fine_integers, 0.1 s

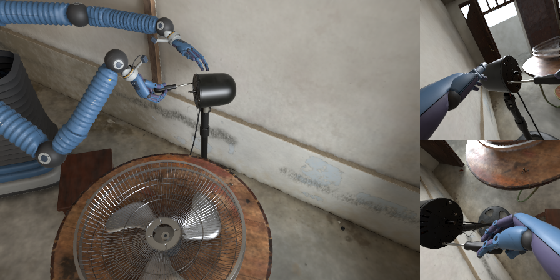R 906 -436 833, 80 40 -45, -9 -66 -75, 16, tips 14 27 144, 24 56 142, 7 62 143, -9 36 58. L 1037 -331 828, 2 -53 -85, -69 61 -40, 5, tips 62 -120 84, 26 -137 132, -5 -143 138, -21 -132 135. Camera 765 -1476 1616, 23 65 -73, 96 -29 5
90647,-43596,83350,-21257,5718,-10122,1649,1444,2726,14416,2366,5577,14206,709,6174,14280,-893,3600,5778,103697,-33078,82761,10614,-26484,7727,489,6193,-12001,8367,2637,-13653,13242,-533,-14327,13803,-2064,-13216,13519

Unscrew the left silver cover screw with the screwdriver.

90712,-43438,83390,-22633,4981,-11025,180,1744,5304,14143,2184,4699,13882,607,4435,13468,-892,3607,5779,103712,-33065,82773,10608,-26485,7737,508,6155,-12075,8355,2634,-13657,13238,-493,-14287,13849,-2084,-13279,13545
